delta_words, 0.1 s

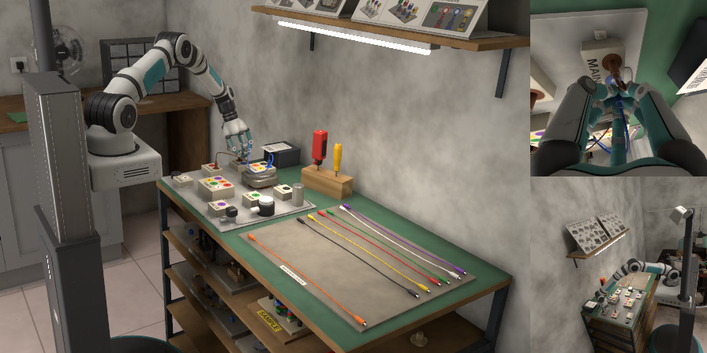R -68 740 2022, 34 92 -16, 84 -38 -38, 5, tips 0 -15 143, 11 -3 146, 5 7 144, -5 6 144, -10 -4 146. Base. Camera 817, 1 38 92, 100 -2 0

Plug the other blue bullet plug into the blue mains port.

R right 1 down 8 tipleft 1 open 11t500518489i467510472m482475475r519475475l531511472
